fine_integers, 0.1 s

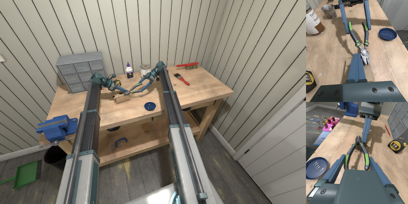R 846 -196 967, -10 80 -59, 99 14 2, 73. L 858 -85 952, 0 -76 -65, -100 -1 0, 0. Camera 38 -28 1574, 69 -24 -68, -33 -94 0
84578,-19581,96696,-15185,-17589,-7893,7335,85769,-8503,95161,17184,-17078,7856,0

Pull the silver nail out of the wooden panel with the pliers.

84642,-19664,96264,-15253,-17847,-7706,6357,85862,-8524,94709,17324,-17227,7689,0
